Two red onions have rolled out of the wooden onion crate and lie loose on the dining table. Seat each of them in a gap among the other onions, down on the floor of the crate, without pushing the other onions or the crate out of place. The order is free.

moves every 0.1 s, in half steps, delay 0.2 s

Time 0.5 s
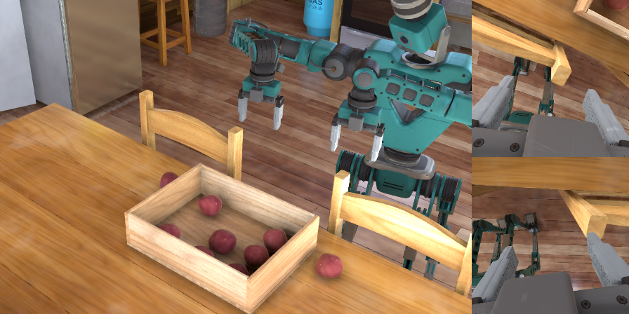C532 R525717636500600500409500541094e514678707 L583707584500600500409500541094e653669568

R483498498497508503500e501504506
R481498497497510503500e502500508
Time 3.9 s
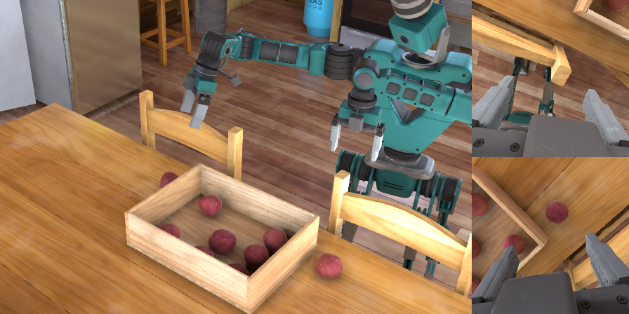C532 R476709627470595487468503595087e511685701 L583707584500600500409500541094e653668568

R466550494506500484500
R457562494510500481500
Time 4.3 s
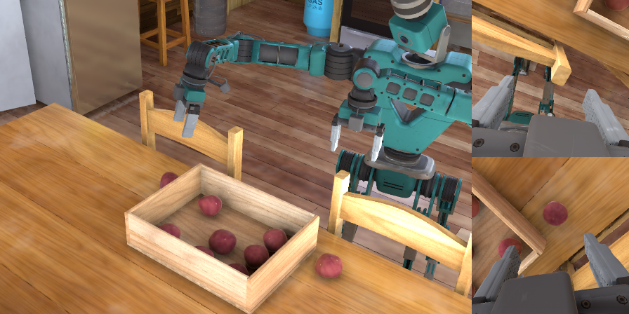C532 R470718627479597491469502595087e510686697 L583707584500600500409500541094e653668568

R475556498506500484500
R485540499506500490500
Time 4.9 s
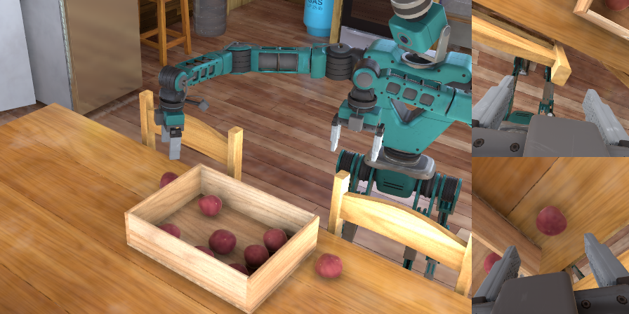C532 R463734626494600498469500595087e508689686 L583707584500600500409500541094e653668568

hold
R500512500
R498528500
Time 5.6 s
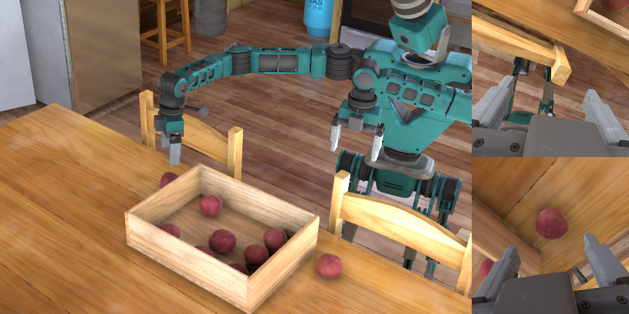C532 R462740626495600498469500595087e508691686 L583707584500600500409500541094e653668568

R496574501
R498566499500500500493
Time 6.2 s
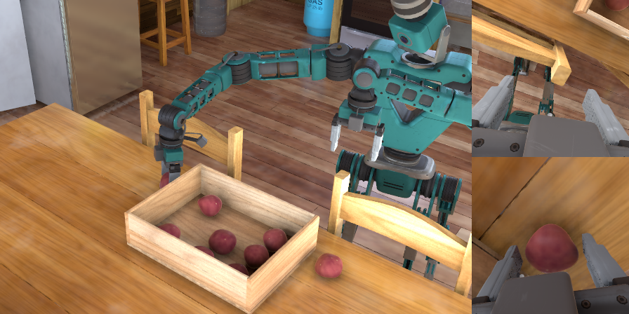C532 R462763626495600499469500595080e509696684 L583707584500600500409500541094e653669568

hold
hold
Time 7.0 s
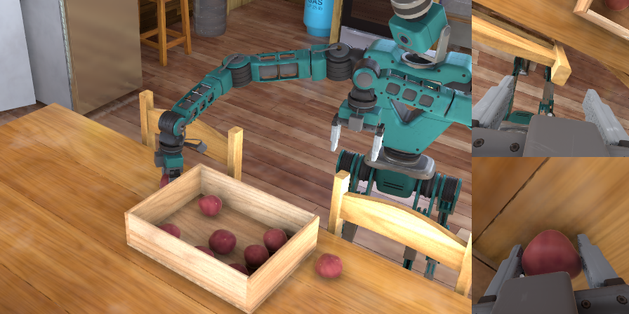C532 R461767626495600499468500595070e509697683 L583707584500600500409500541094e653669568

hold
R500486500
R500466500
R500438498
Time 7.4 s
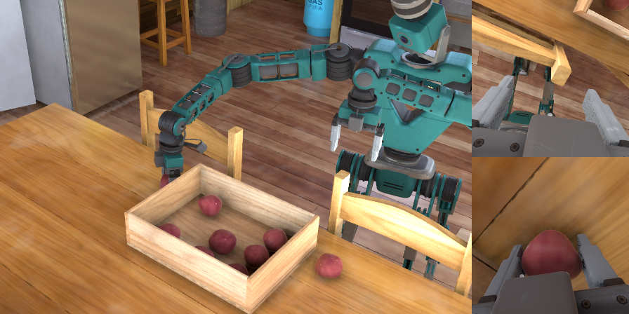C532 R461767626495600499468500595070e509697683 L583707584500600500409500541094e653669568

R501414496
R503402489499500502500
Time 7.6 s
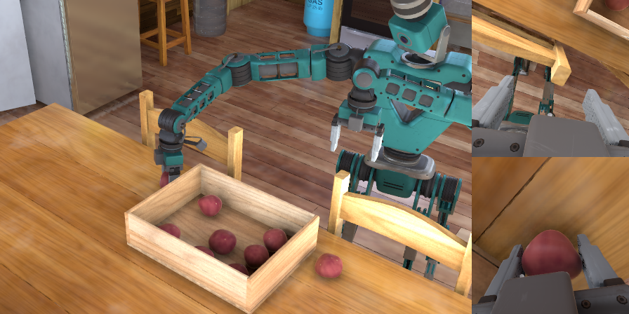C532 R461764626495600499468500595070e509696684 L583707584500600500409500541094e653669568

R509400477
R514408457499502502500
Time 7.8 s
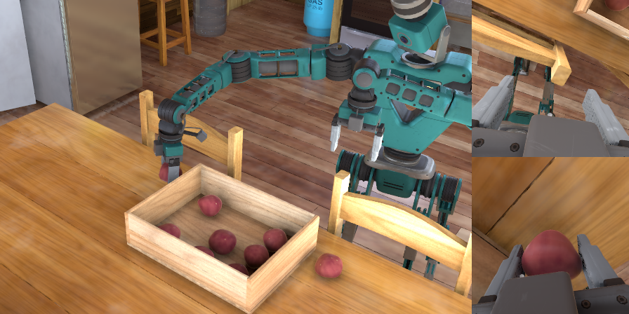C532 R461755625495600498468500595070e509694685 L583707584500600500409500541094e653669568

R520420437499502504500
R526442421499500504500
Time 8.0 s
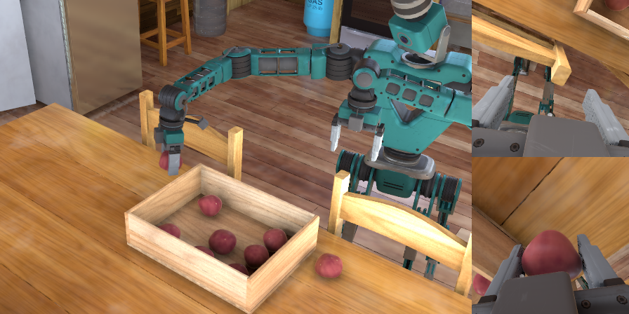C532 R462744623493600498468500595070e508691685 L583707584500600500409500541094e653669568

R531466410499500504500
R531488402499500504500
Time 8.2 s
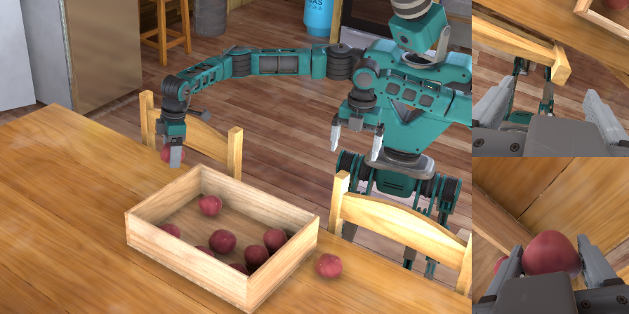C532 R464735616492600497469500595070e508690680 L583707584500600500409500541094e653669568

R531506400497500505500e514494422
R531522402497500505500
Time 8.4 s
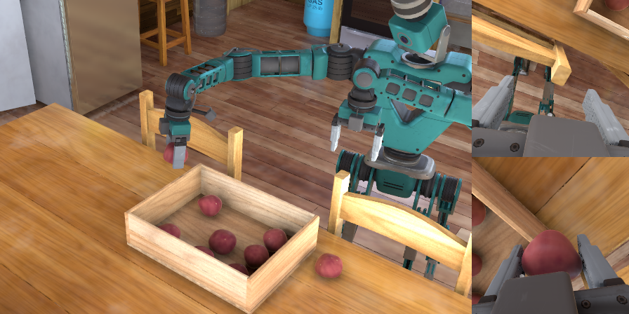C532 R468731607491600497469500595070e509689672 L583707584500600500409500541094e653669568

R530536412497500505500
R524556432499500504500
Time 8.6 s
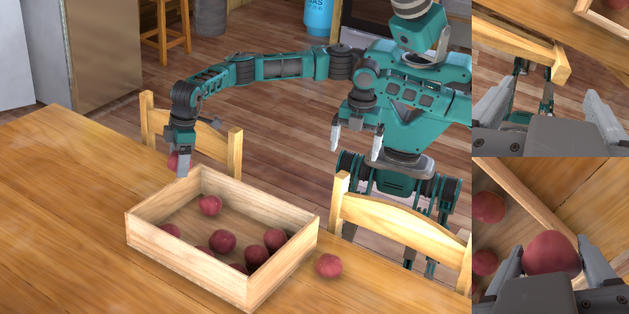C532 R471731596489599496469500595070e510688663 L583707584500600500409500541094e653669568

R515566453499500504500
R506554476
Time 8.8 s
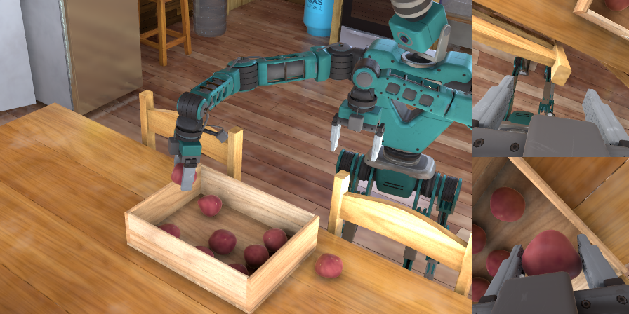C532 R475735586487599496469500595070e513689654 L583707584500600500409500541094e653669568

R502534491499500502500
R500516500
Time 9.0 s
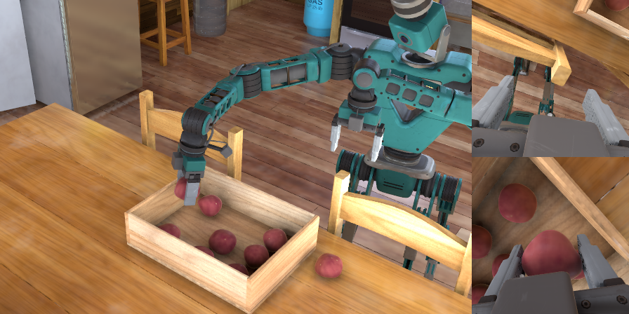C532 R476743580486599496469500595070e515692650 L583707584500600500409500541094e653669568

hold
R500498500
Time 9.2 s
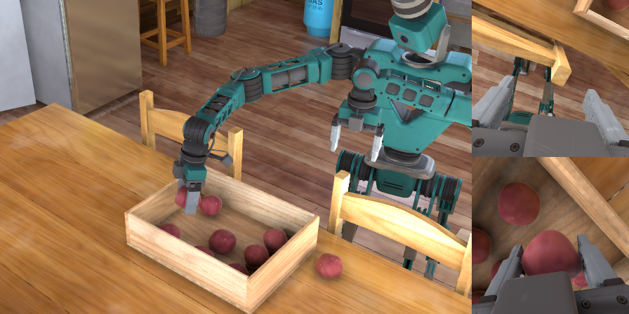C532 R477747579485599495469500595070e515693649 L583707584500600500409500541094e653669568

hold
hold
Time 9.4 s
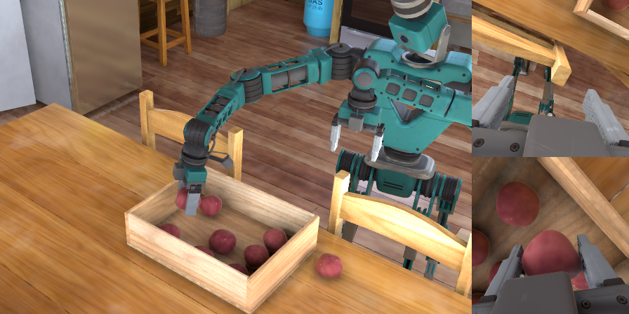C532 R477747579485599495469500595070e515694649 L583707584500600500409500541094e653669568

hold
R500514502
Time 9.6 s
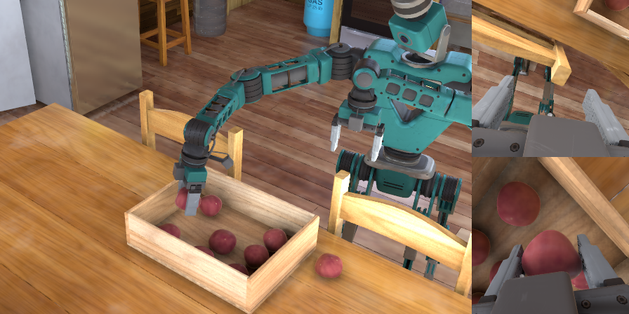C532 R477747579485599495469500595070e515694649 L583707584500600500409500541094e653669568

R500530502
R500548502
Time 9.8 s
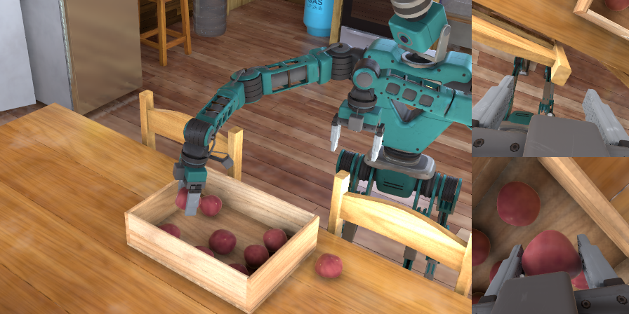C532 R477747579485599495469500595070e515694649 L583707584500600500409500541094e653669568

R500558502
R500556502
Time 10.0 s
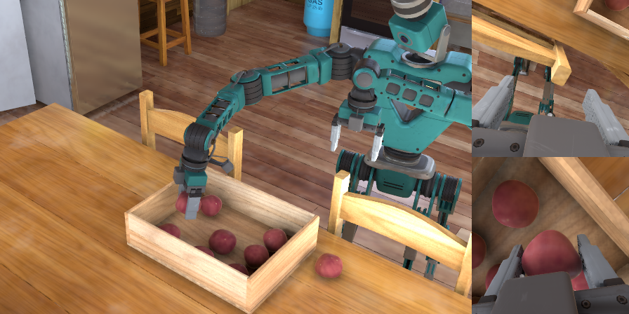C532 R477752579485599495469500595070e515695649 L583707584500600500409500541094e653669568

R500544500
R500528500
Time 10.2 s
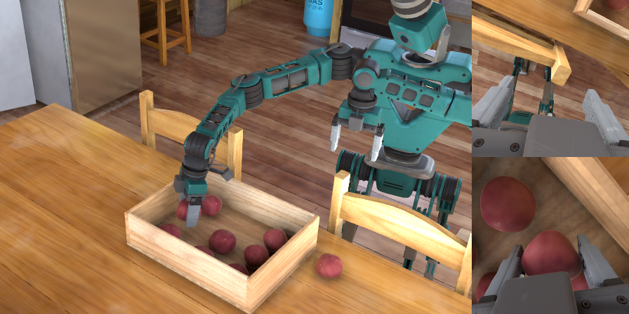C532 R477759580485599495469500595070e516698649 L583707584500600500409500541094e653669568

R502516500
R500508500
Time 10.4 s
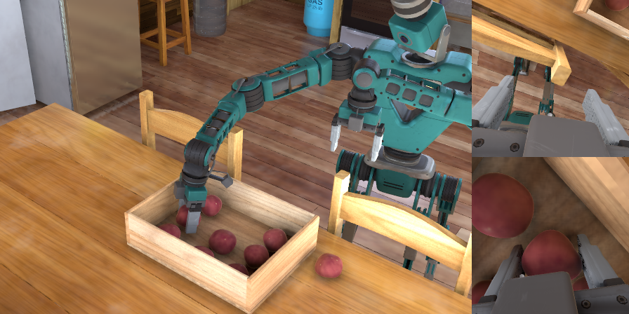C532 R477763580485599495469500595070e516700648 L583707584500600500409500541094e653669568

R500504500500500498514
R500502500
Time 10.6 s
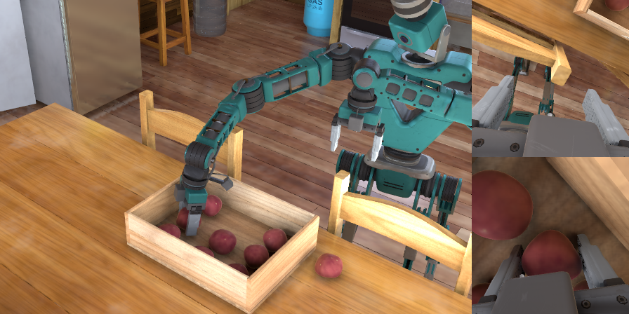C532 R477765580485599495469500595070e517701648 L583707584500600500409500541094e653669568

hold
hold
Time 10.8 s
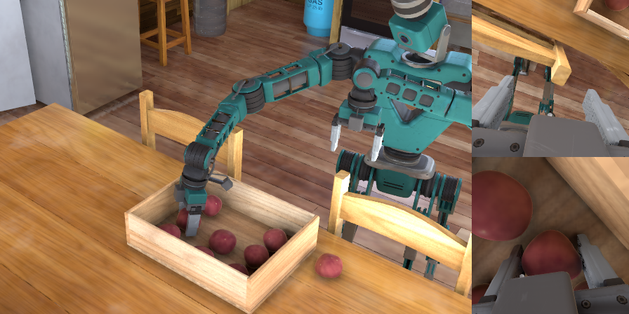C532 R477765580486599495469501595070e517701648 L583707584500600500409500541094e653669568

hold
hold
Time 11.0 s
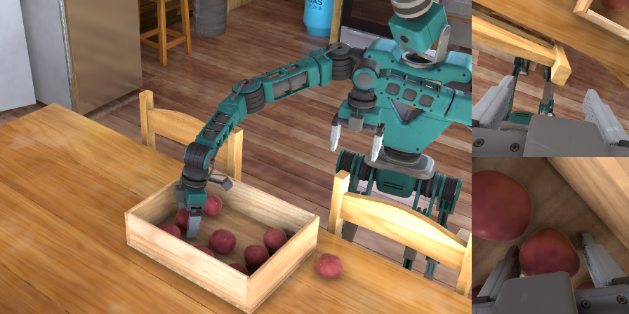C532 R477765579486599495469501595084e517701648 L583707584500600500409500541094e653669568

hold
hold
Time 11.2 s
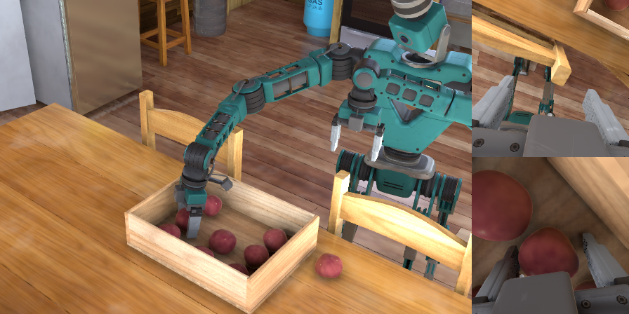C532 R477765580486599495469500595084e517701648 L583707584500600500409500541094e653669568

hold
R500486500 L509500496
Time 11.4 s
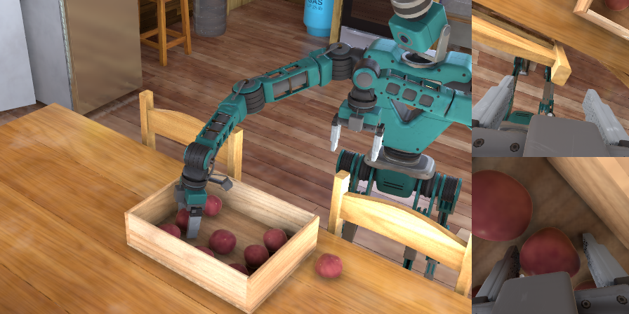C532 R477765580486599495469500595084e517701648 L583707584500600500409500541094e653669568

R500468500 L522500490e525488492
R500438500 L543500481e546476487
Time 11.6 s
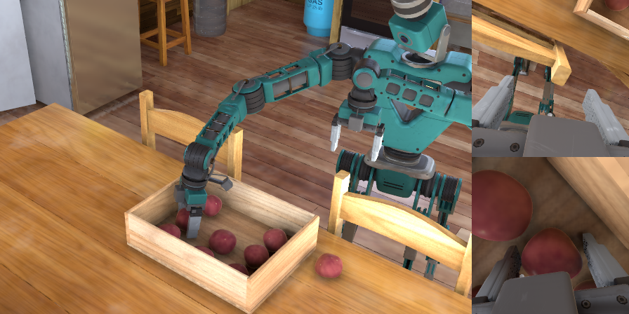C532 R477765580486599495469500595084e517701648 L583707584500600500409500541094e653669568

R508418498 L557498473
R534420486 L561498472
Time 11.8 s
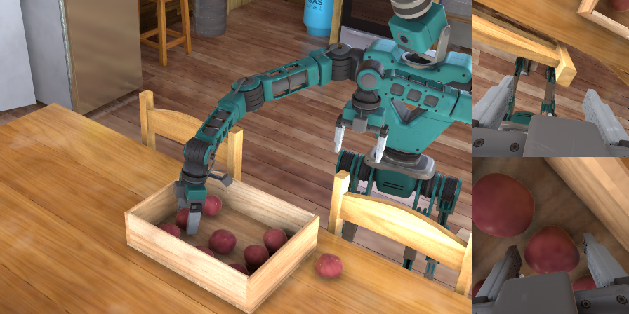C532 R477760580486599495469500595084e516700648 L586707583500600500409500541094e655668567

R564436474 L557500473
R584456465 L543502481
